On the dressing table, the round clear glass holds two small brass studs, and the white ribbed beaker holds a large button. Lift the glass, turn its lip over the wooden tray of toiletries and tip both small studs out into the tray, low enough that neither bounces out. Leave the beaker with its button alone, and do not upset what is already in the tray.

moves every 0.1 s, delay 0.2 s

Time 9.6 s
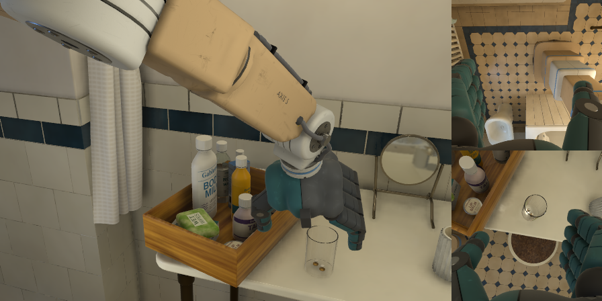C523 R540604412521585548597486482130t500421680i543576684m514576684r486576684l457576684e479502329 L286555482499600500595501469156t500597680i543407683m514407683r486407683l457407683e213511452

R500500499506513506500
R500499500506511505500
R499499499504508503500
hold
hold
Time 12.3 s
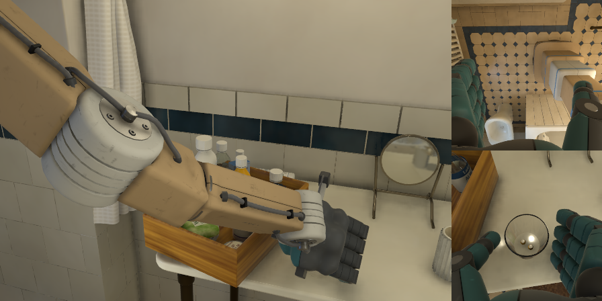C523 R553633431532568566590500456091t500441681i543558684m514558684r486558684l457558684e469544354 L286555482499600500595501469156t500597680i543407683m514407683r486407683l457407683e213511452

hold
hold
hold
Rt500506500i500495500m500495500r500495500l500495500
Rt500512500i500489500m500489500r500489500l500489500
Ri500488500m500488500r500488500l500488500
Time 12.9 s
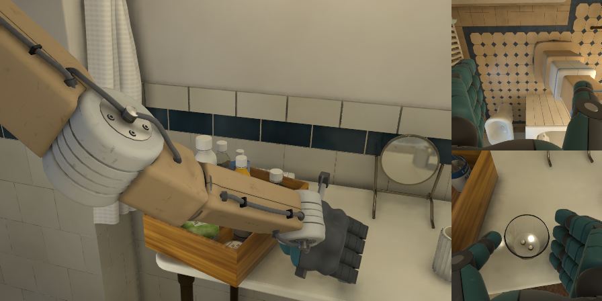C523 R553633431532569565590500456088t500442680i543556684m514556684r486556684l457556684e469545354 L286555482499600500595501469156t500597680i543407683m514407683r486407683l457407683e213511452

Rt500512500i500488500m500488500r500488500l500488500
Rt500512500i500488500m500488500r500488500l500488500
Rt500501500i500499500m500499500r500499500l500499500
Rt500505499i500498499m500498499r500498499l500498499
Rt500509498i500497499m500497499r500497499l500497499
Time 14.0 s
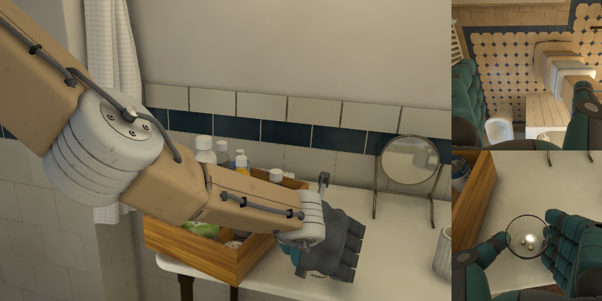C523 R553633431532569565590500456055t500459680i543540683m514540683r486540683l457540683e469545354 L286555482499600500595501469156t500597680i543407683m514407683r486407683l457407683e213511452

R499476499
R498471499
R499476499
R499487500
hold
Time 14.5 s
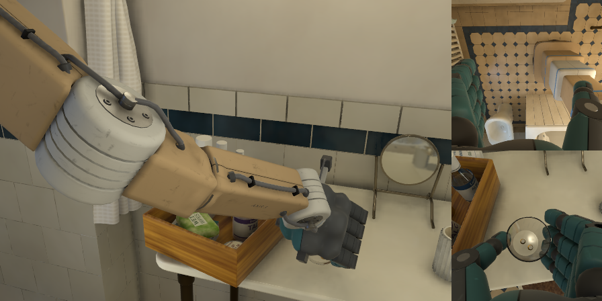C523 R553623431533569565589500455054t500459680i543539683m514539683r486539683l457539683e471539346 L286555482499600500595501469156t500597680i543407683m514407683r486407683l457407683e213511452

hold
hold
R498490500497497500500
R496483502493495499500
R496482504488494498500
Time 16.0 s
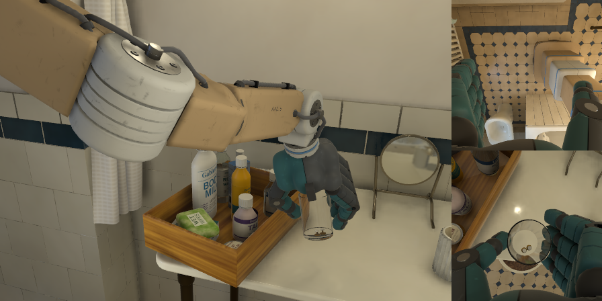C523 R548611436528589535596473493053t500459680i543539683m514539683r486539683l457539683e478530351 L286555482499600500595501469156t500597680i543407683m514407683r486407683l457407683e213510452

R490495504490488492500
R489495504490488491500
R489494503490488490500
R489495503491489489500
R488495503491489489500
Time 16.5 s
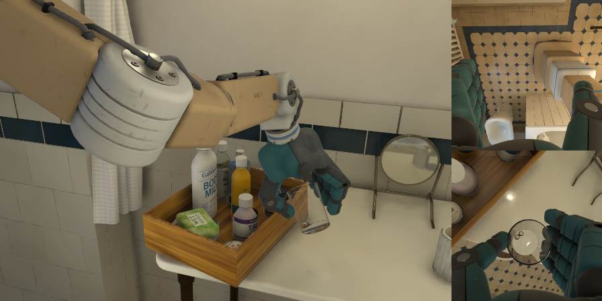C523 R544609439535590525589460522053t500459680i543539683m514539683r486539683l457538683e477533353 L286555482499600500595501469156t500597680i543407683m514407683r486407683l457407683e213510452

R488495502491490488500
R488495502491491488500
R487495502492491487500
R487494503492492486500
R487495502492494485500
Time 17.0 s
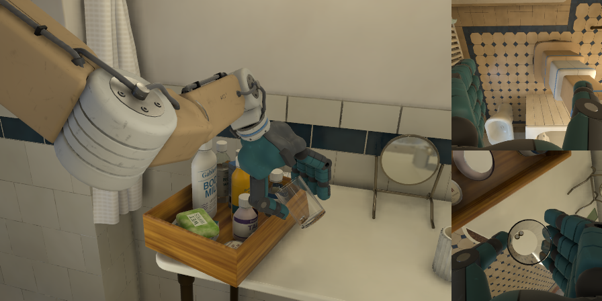C523 R538607440550585517572448547053t500459680i543539683m514538683r486539683l457538683e472540353 L286555482499600500595501469156t500597680i543407683m514407683r486407683l457407683e213511452

R488494502492496484500
R487495502491498484500
R486495502491499483500
R485496503492499483500
R484497503492500483500
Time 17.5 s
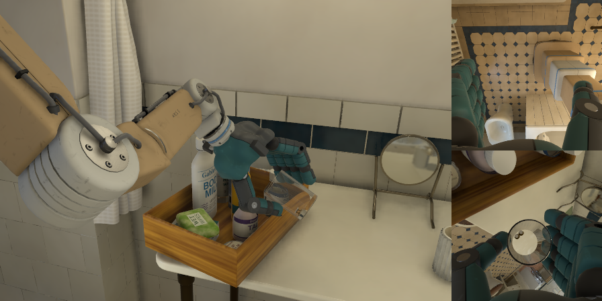C523 R532605442570570511550440563053t500459680i543538683m514538683r486539683l457538683e460554355 L286555482499600500595501469156t500597680i543407683m514407683r486407683l457407683e213511452

R486498503492501484500
R488499502493501485500
R491498502494500486500
R492498501494500488500 L499498498
R494498500495500490500
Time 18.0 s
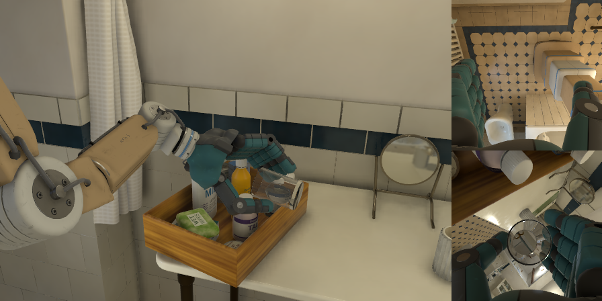C523 R525604443588547502532438572053t500459680i543538683m514538683r486539683l457538683e440568363 L286555482499600500595501469156t500597680i543407683m514407683r486407683l457407683e213511452

R496498500496500491500
R497498500496500492500
R497498501497500492500
R497498501497500492500
R497498500496500492500
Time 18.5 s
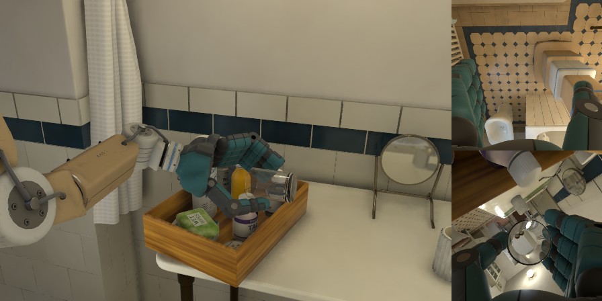C523 R522603444595530499520441578053t500459680i543538683m514538683r486539683l457538683e430572368 L286555482499600500595501469156t500597680i543407683m514407683r486407683l457407683e213510452

R497498500496500493500
R498499500496500493500
R498499500497500493500
R497499500497500493500
R498498500497500493500
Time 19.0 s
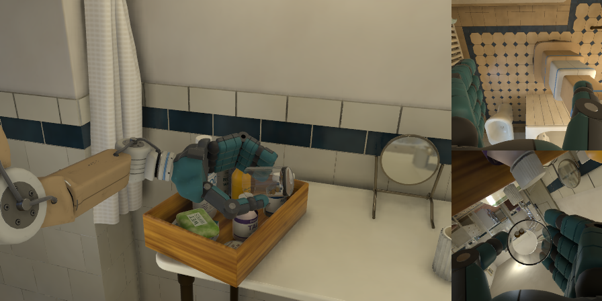C523 R520603445599516497511444582053t500459680i543538683m514538683r486539683l457538683e425574372 L286555482499600500595501469156t500597680i543407683m514407683r486407683l457407683e213510452

R498498500497500494500
R499498499498500497500
R500499499499500499500
hold
hold
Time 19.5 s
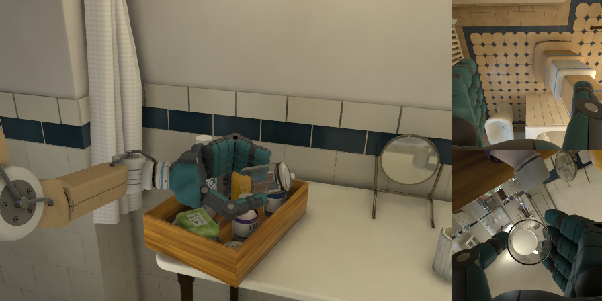C523 R519603446600505497505448585053t500459680i543538683m514538683r486539683l457538683e423574375 L286555482499600500595501469156t500597680i543407683m514407683r486407683l457407683e213510452

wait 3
R501499498
hold
R501499498
hold
hold
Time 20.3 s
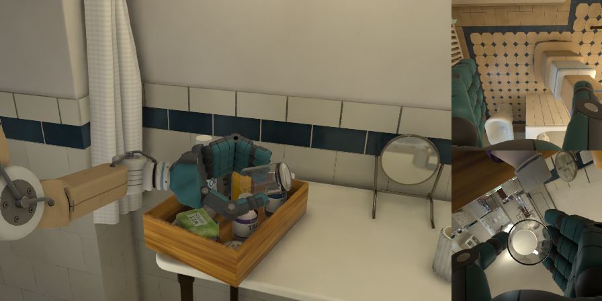C523 R519603445600504497505448585053t500459680i543538683m514538683r486539683l457538683e423574375 L286555482499600500595501469156t500597680i543407683m514407683r486407683l457407683e213510452

R502499498503500505500
R504499497505500510500
R505499496506500513500
R506499496508500515500
R507499496509500516500
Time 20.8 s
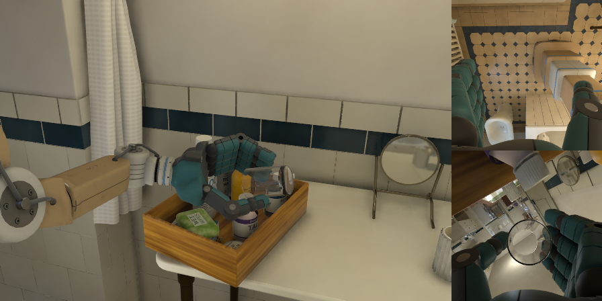C523 R521603445599515497511445583053t500459680i543538683m514538683r486539683l457538683e425574373 L286555482499600500595501469156t500597680i543407683m514407683r486407683l457407683e213510452

R507500496508500516500
R509500496508500516500
R510499497508500516500
R512498496508500516500t500512498m500493498
R513498496508500517500
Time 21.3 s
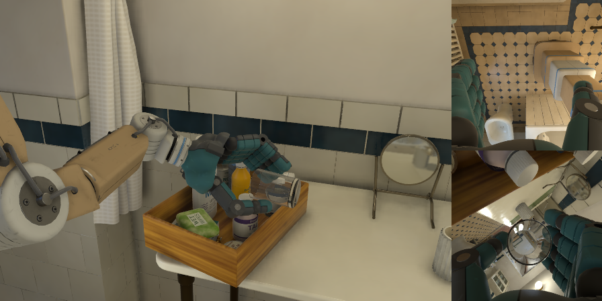C523 R525605443590544502529438573053t500459680i543538683m514538683r486539683l457538683e436570365 L286555482499600500595501469156t500597680i543407683m514407683r486407683l457407683e213510452

R515498495508500517500
R515499495509500517500
R514500496509501517500
R512501497508502516500
R511502497509504516500
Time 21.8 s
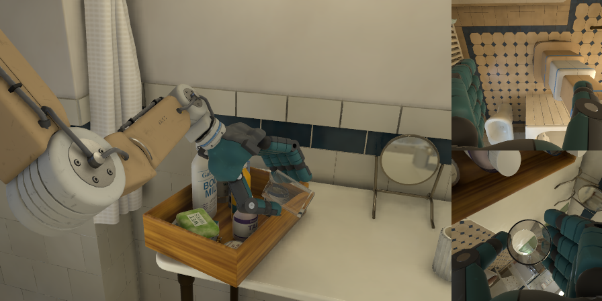C523 R532605441572569510549440563053t500459680i543538683m514538683r486538683l457538683e457557357 L286554482499600500595501469156t500597680i543407683m514407683r486407683l457407683e213510452

R510502497509506515500
R511500496509507515500
R511500496509508514500
R510500496509509513500
R509500496509510512500
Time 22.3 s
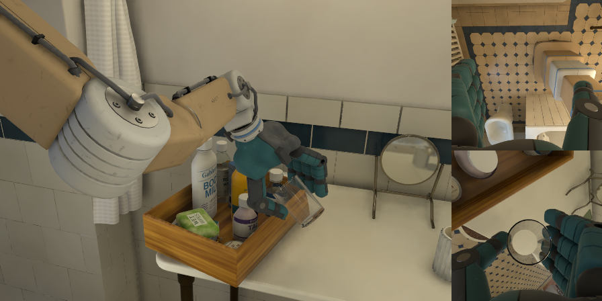C523 R538608440551585517571448547053t500459680i543538683m514538683r486538683l457538683e471542354 L286554482499600500595501469156t500597680i543407683m514407683r486407683l457407683e213510452

R509500495509511511500
R509500495510511511500
R508500495510512510500
R508500494510512509500
R507501494510512508500
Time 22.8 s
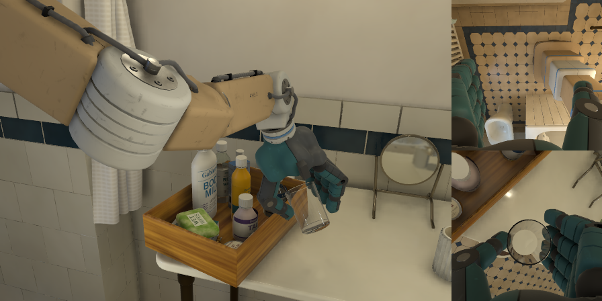C523 R544609439534591525589460522053t500459680i543538683m514538683r486538683l457538683e477533354 L286554482499600500595501469156t500597680i543407683m514407683r486407683l457407683e213510452

R507501494510513507500
R507501494511513507500
R506502494511513507500
R506503494511513506500
R506503494511512505500
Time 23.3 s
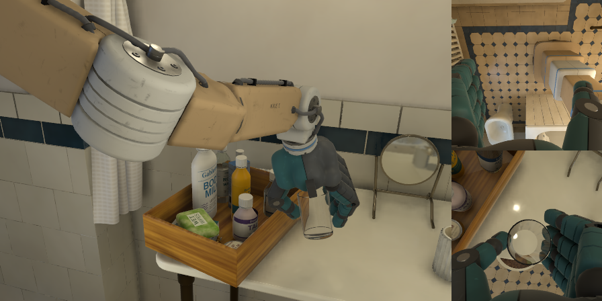C523 R549611436527589535596474492053t500459680i543538683m514538683r486538683l457538683e478530352 L286554482499600500595501469156t500597680i543407683m514407683r486407683l457407683e212510452

R505505493512513505500
R504507493512513504500
R503514494510512503500
R502522495508511502500
R500527497505507500500
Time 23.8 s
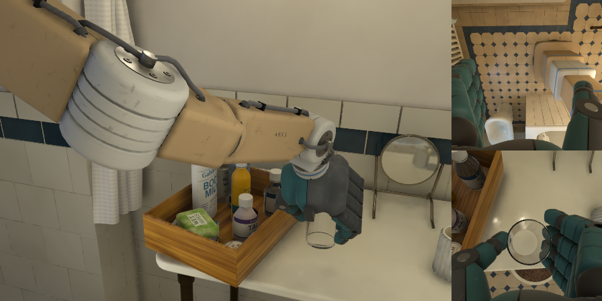C523 R552616433529583548593488464053t500459680i543538683m514538683r486538683l457538683e477531348 L286554482499600500595501469156t500597680i543407683m514407683r486407683l457407683e212510452

R499527499
R499521500
R499515500
R498510500500500500500
R498506499
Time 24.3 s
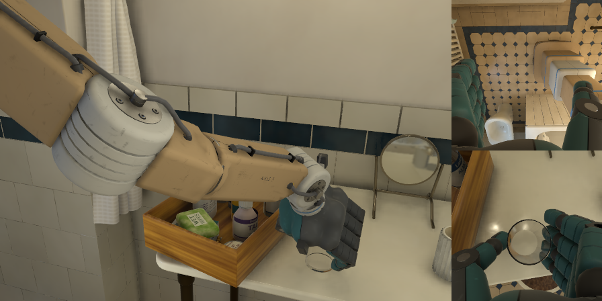C523 R553630433532580550590492456053t500459680i543538683m514538683r486538683l457538683e472541353 L286554482499600500595501469156t500597680i543407683m514407683r486407683l457407683e213510452

hold
hold
hold
hold
Rt500506499i500497499m500496499r500497499l500497499
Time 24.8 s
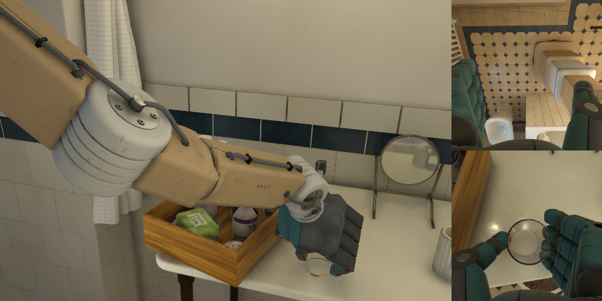C523 R553633433532580550590492456053t500459680i543538683m514538683r486538683l457538683e471543356 L286554482499600500595501469156t500597680i543407683m514407683r486407683l457407683e213510452

Rt500501500i500501500m500501500r500501500l500501500
Rt500499500
Rt500499500i500502500m500502500r500502500l500502500
R499499499t500498500i500502500m500502500r500502500l500502500
Rt500497500i500503500m500503500r500503500l500503500
Rt500491500i500508500m500508500r500510500l500508500
Rt500483500i500513500m500513500r500514500l500513500
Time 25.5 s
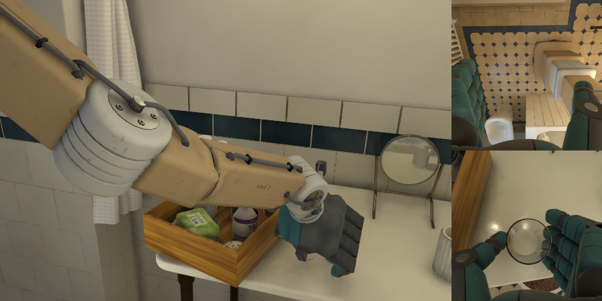C523 R553633433532580550590492456058t500456680i543541683m514541683r486541683l457541683e471543356 L286554482499600500595501469156t500597680i543407683m514407683r486407683l457407683e213510452

Rt500486500i500513500m500513500r500513500l500513500
hold
hold
Rt500498500
hold
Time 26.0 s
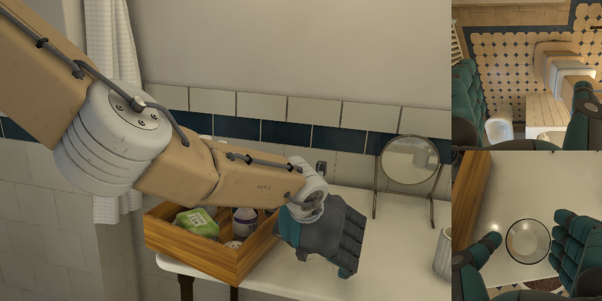C523 R553633433532580550590492456086t500443680i543555683m514555683r486555683l457555683e471543356 L286554482499600500595501469156t500597680i543407683m514407683r486407683l457407683e213510452

hold
R498496498
R497493495
R495490491
R494486488
R492480483498500501500
R489474479496500502500
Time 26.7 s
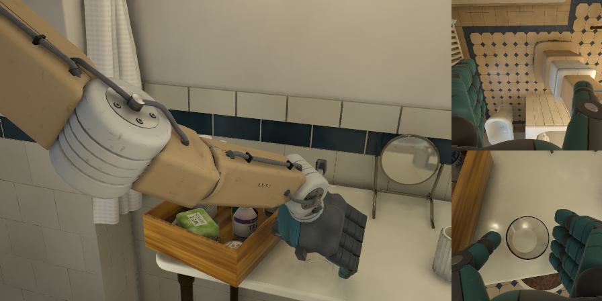C523 R552631431532580550590492456088t500442680i543555683m514555683r486555683l457555683e471541353 L286554482499600500595501469156t500597680i543407683m514407683r486407683l457407683e213510452

R487469476493499503500
R486465474491499505500
R487465476491500506500
R489469478492500505500
R491475482495499503500
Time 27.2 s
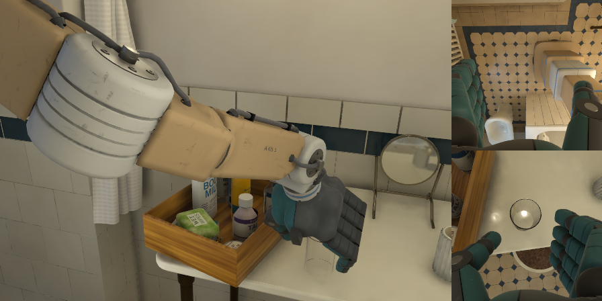C523 R546617419529586542590491457088t500442680i543555683m514555683r486555683l457555683e475525337 L286554482499600500595501469156t500597680i543407683m514407683r486407683l457407683e213510452

R493479486498499502500
R495485490
hold
R498497499
R499498500499500500500
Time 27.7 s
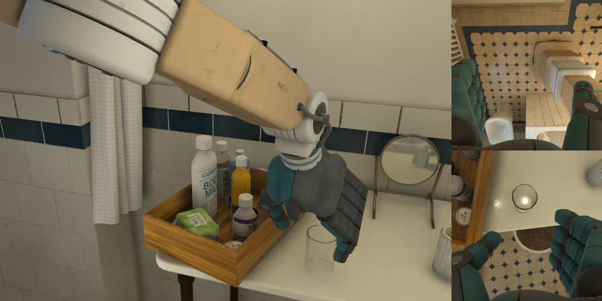C523 R542606411524591535590492458088t500442680i543555683m514555683r486555683l457555683e480505332 L286554482499600500595501469156t500597680i543407683m514407683r486407683l457407683e213511452

hold
hold
hold
hold
R498498499
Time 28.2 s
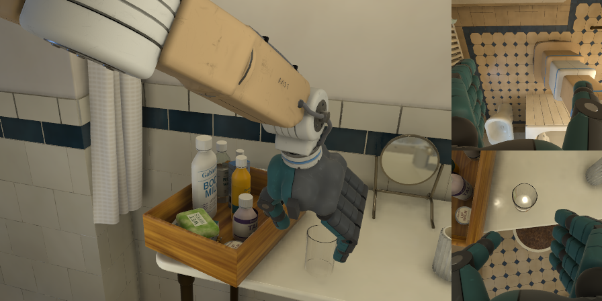C523 R542605410524591534590492458088t500442680i543555683m514555683r486555683l457555683e480505332 L286554482499600500595501469156t500597680i543407683m514407683r486407683l457407683e213511452

R497497500
hold
R498497499
hold
hold
hold
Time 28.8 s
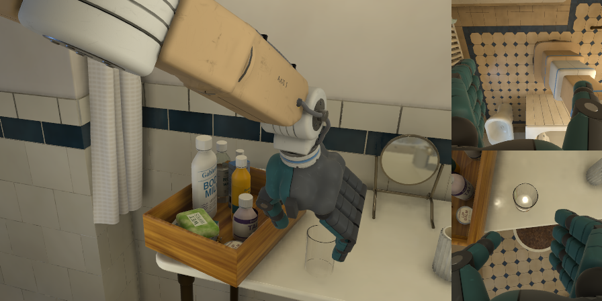C523 R542605410524591534590492458088t500442680i543555683m514555683r486555683l457555683e480504332 L286554482499600500595501469156t500597680i543407683m514407683r486407683l457407683e213510452

hold
hold
hold
hold
hold
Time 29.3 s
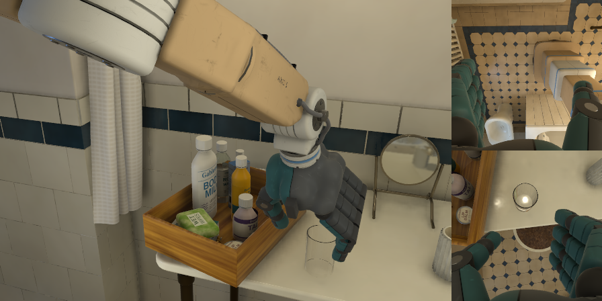C523 R542605410524591534590492458088t500442680i543555683m514555683r486555683l457555683e480504332 L286554482499600500595501469156t500597680i543407683m514407683r486407683l457407683e213510452

hold
hold
hold
hold
hold
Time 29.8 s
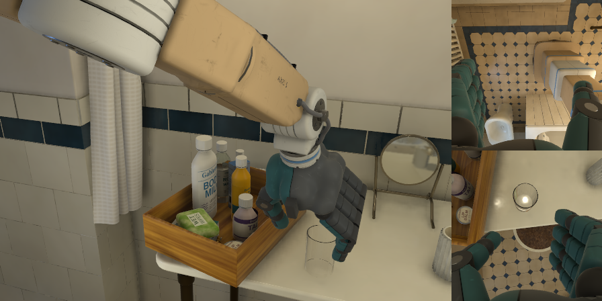C523 R542605410524591534590492458088t500442680i543555683m514555683r486555683l457555683e480504332 L286554482499600500595501469156t500597680i543407683m514407683r486407683l457407683e213510452

done
